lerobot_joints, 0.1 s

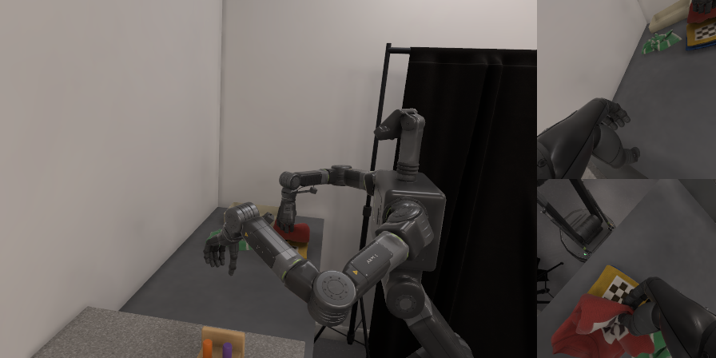R joints 75 62 -76 111 84 -90 -42, 385 -314 136, 0 -56 -83, 0 83 -56, 1, tips 16 39 124, 22 55 126, 3 55 125, -13 50 122, -27 51 109. L joints 62 50 -45 96 79 -76 -9, 524 233 213, 0 0 -100, -71 71 0, 47, tips 15 -16 125, 21 -78 126, 4 -77 125, -12 -78 121, -28 -81 109. Torso joints 314. Base. Camera 258 1221 760, 15 -96 -26, -98 -17 6
{"right_j1.pos": 74.6, "right_j2.pos": 62.0, "right_j3.pos": -75.9, "right_j4.pos": 111.4, "right_j5.pos": 84.1, "right_j6.pos": -89.9, "right_j7.pos": -41.9, "right_grip.pos": 2, "right_thumb_x.pos": 15.5, "right_thumb_y.pos": 38.6, "right_thumb_z.pos": 124.1, "right_index_x.pos": 21.9, "right_index_y.pos": 55.2, "right_index_z.pos": 125.9, "right_middle_x.pos": 3.3, "right_middle_y.pos": 55.1, "right_middle_z.pos": 124.5, "right_ring_x.pos": -12.7, "right_ring_y.pos": 49.7, "right_ring_z.pos": 121.9, "right_little_x.pos": -27.2, "right_little_y.pos": 50.6, "right_little_z.pos": 109.5, "left_j1.pos": 62.3, "left_j2.pos": 50.1, "left_j3.pos": -45.1, "left_j4.pos": 95.9, "left_j5.pos": 78.9, "left_j6.pos": -75.6, "left_j7.pos": -9.5, "left_grip.pos": 49, "left_thumb_x.pos": 15.1, "left_thumb_y.pos": -15.8, "left_thumb_z.pos": 124.6, "left_index_x.pos": 20.9, "left_index_y.pos": -78.1, "left_index_z.pos": 125.6, "left_middle_x.pos": 4.2, "left_middle_y.pos": -77.4, "left_middle_z.pos": 125.4, "left_ring_x.pos": -12.5, "left_ring_y.pos": -78.1, "left_ring_z.pos": 121.4, "left_little_x.pos": -27.7, "left_little_y.pos": -80.5, "left_little_z.pos": 109.3, "t1.pos": 313.5, "forward.pos": 0.0, "left.pos": 0.0, "turn_left.pos": 0.0}

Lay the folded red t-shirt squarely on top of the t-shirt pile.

{"right_j1.pos": 75.2, "right_j2.pos": 60.0, "right_j3.pos": -78.8, "right_j4.pos": 111.3, "right_j5.pos": 82.5, "right_j6.pos": -89.1, "right_j7.pos": -39.6, "right_grip.pos": 0, "right_thumb_x.pos": 20.2, "right_thumb_y.pos": 73.8, "right_thumb_z.pos": 105.1, "right_index_x.pos": 19.4, "right_index_y.pos": 33.9, "right_index_z.pos": 115.9, "right_middle_x.pos": 4.3, "right_middle_y.pos": 46.2, "right_middle_z.pos": 120.4, "right_ring_x.pos": -12.1, "right_ring_y.pos": 48.4, "right_ring_z.pos": 122.1, "right_little_x.pos": -27.2, "right_little_y.pos": 50.5, "right_little_z.pos": 109.5, "left_j1.pos": 62.3, "left_j2.pos": 50.1, "left_j3.pos": -45.1, "left_j4.pos": 95.9, "left_j5.pos": 78.9, "left_j6.pos": -75.6, "left_j7.pos": -9.5, "left_grip.pos": 49, "left_thumb_x.pos": 14.8, "left_thumb_y.pos": -15.9, "left_thumb_z.pos": 124.8, "left_index_x.pos": 20.9, "left_index_y.pos": -77.9, "left_index_z.pos": 125.6, "left_middle_x.pos": 4.3, "left_middle_y.pos": -77.4, "left_middle_z.pos": 125.4, "left_ring_x.pos": -12.5, "left_ring_y.pos": -78.7, "left_ring_z.pos": 121.4, "left_little_x.pos": -27.7, "left_little_y.pos": -80.6, "left_little_z.pos": 109.3, "t1.pos": 313.8, "forward.pos": 0.0, "left.pos": 0.0, "turn_left.pos": 0.0}
